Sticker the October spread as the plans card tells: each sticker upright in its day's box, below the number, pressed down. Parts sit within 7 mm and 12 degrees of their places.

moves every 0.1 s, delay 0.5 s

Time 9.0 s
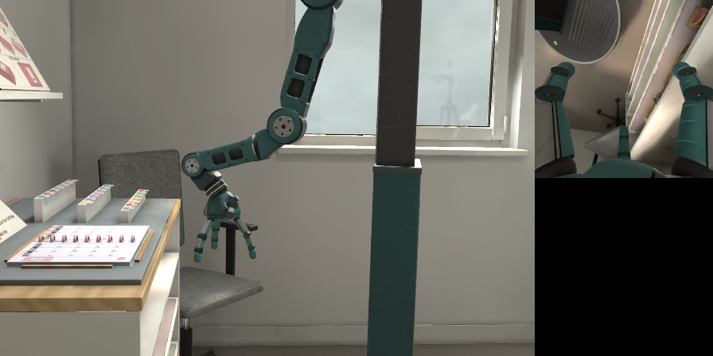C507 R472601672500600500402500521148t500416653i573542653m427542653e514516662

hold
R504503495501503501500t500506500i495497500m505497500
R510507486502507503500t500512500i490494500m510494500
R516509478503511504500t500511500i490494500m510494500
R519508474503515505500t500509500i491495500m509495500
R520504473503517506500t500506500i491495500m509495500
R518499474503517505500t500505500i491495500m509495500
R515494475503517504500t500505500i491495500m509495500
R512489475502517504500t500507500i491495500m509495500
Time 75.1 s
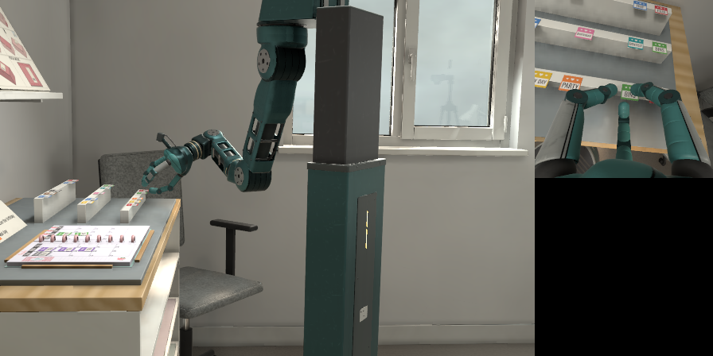C507 R412567743422563494515527595025t500480653i518510653m481511653e492554708

R496507499500500501500
R497507500500500502500
R496505500500500505500
R496503500500500507500
R498499500500500507500
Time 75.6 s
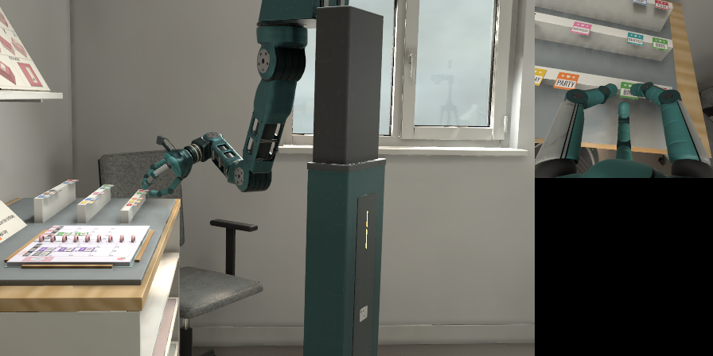C507 R411569743422563495515527595025t500480653i518510653m481511653e491554708

R500496500499500505500
R501492500
R500488500
R500479498
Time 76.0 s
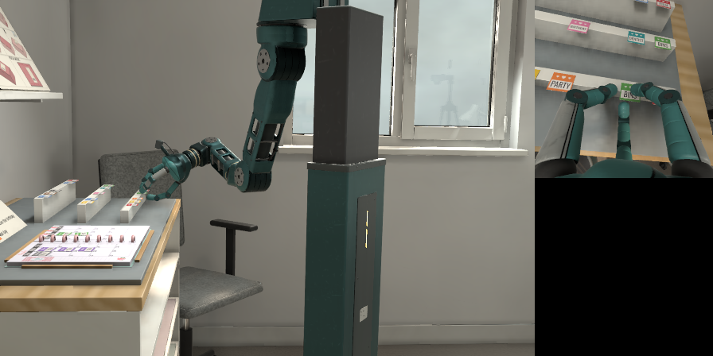C507 R409571743419559495514528595025t500480653i518510653m481511653e492555707

R500472493t500503500i497498500m503498500
R499475478501499498500t500503499i497498499m504498499
R499484462501498496500t500503499i497498499
R499494452501498496500t500501500i499499500m502499500
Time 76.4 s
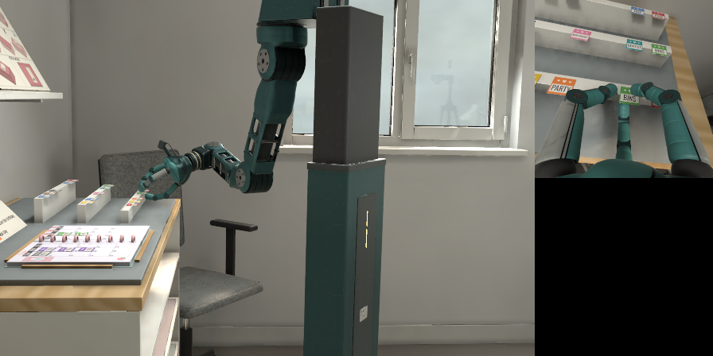C507 R409569743416554494512529595025t500480653i518510653m481511653e492555707

R499500449500499496500
R499502448500499496500
R499503449500498496500
R499503449501498495500
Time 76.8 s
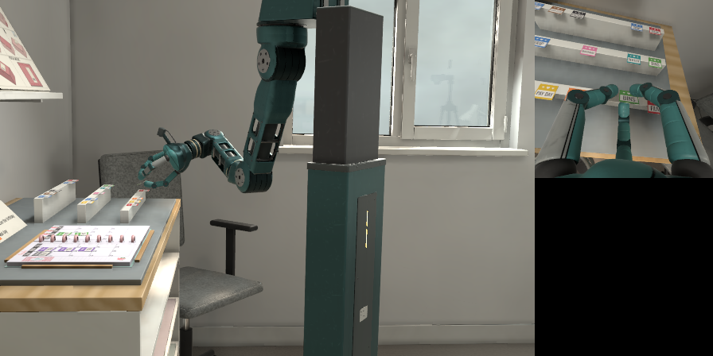C507 R409559737417556494512528595019t500482652i515509652m484509653e492556704

R498503449501498495500
R498503448500498496500
R499503448500498496500
R499502449500498496500
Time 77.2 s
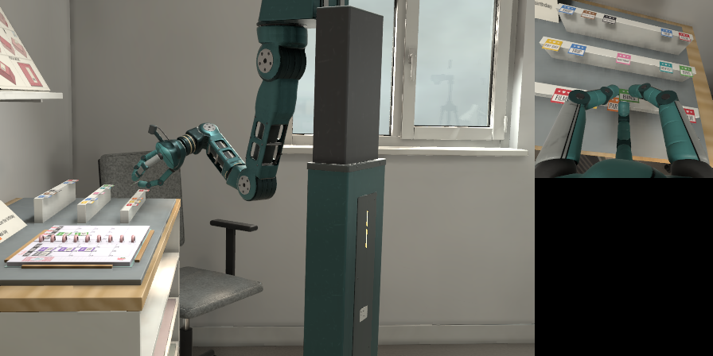C507 R408559714421561493512527596018t500483653i515509652m485509653e496559692

R499502449500498496500
R499503449500498495500
R499503449500498495500
R499503449500498496500
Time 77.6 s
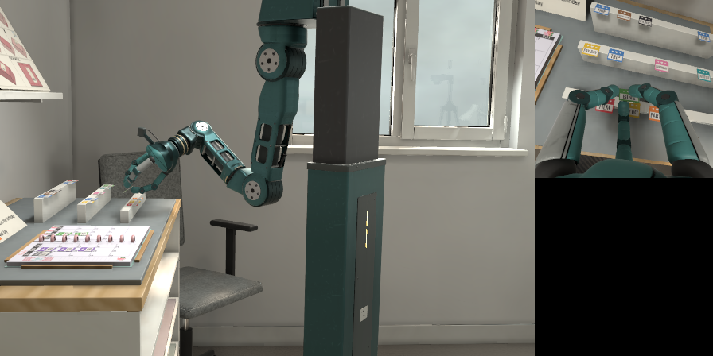C507 R407560692426567492512525596018t500483653i515509652m485509653e500561684

R499503449500498496500
R499503448501498496500
R499502448501498495500
R499502449500498495500
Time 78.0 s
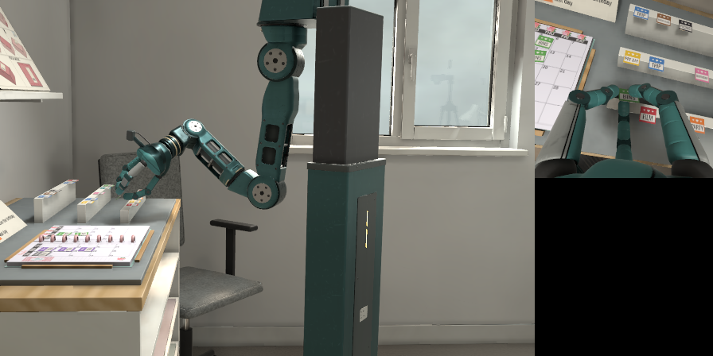C507 R407562670432572491512523597018t500483653i515509652m485509653e501561680

R498503450500498495500
R499505455500498496500
R499507462500499496500
R500512474
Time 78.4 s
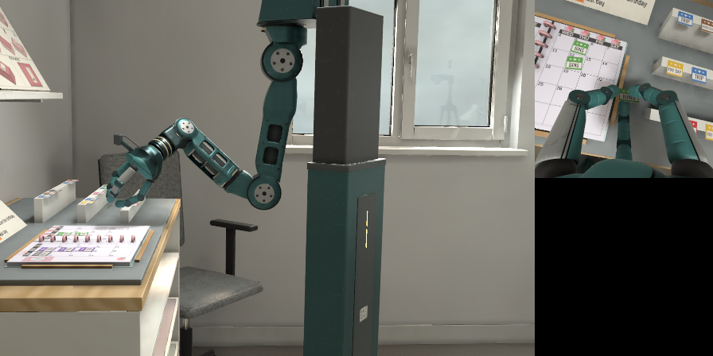C507 R406563647437577491511521597018t500483653i515509652m485509653e497560676

R500514485
R501511494
hold
hold
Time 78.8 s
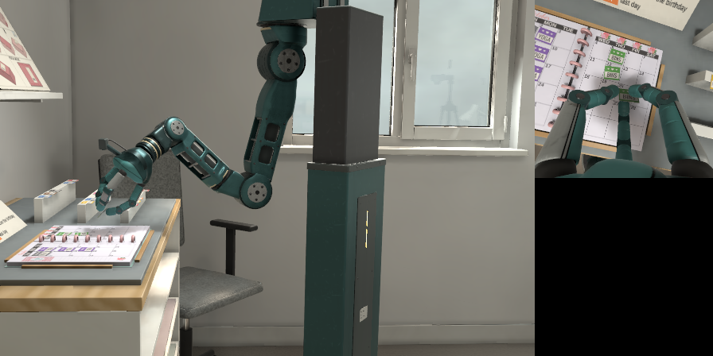C507 R405565627442581490510519598018t500483653i515509652m485509653e490559670

hold
R499505500501499492500
R498509500503499484500
R499510501504500481500
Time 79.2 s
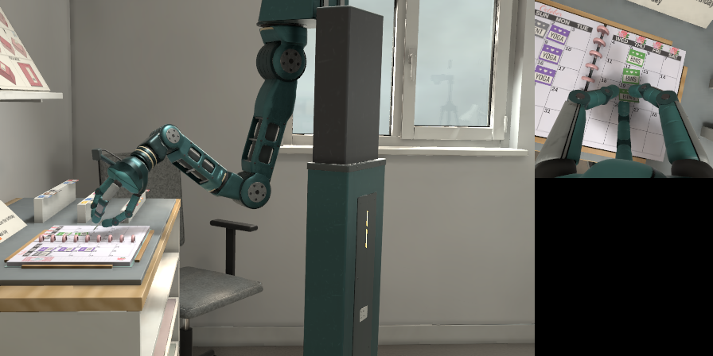C507 R405570621444582490511519598018t500483653i515509652m485509653e491559669

R501509501504500481500
R500506500504500481500
R499503500504500481500
R498502500504500481500
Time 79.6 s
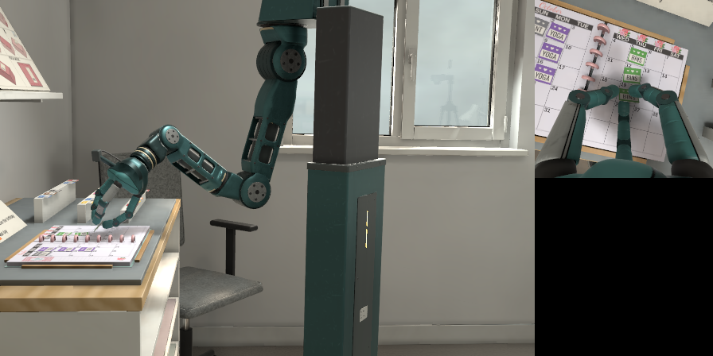C507 R405571621450586490511518598018t500483653i515509652m485509653e486557668

R497501499504500483500t500498500i502501500m498501500
R495498499501501496500t500496500i504502500m497502499
R493495499498503510500t500497500i503502500
R491496500497505516500m498501500
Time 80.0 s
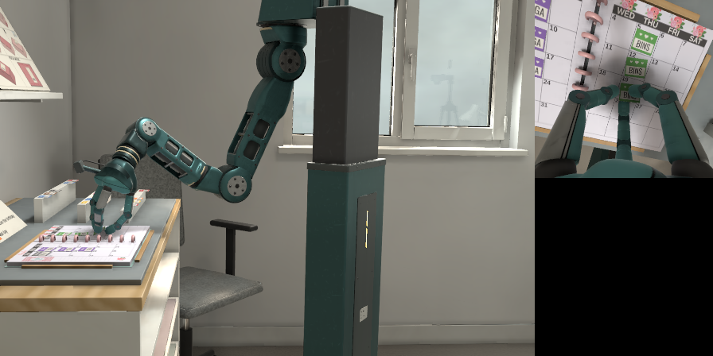C507 R406575621477597495515508599018t500483653i515509652m485509653e473552663

R488499502497507516500
R491505502498506510500
R495509501
R498508500
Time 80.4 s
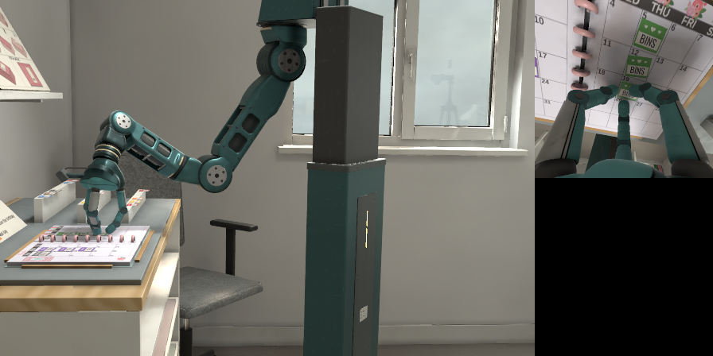C507 R404575621490600498517503599023t500480653i517510652m483510652e468549662

hold
hold
Rm495503503
R499502501
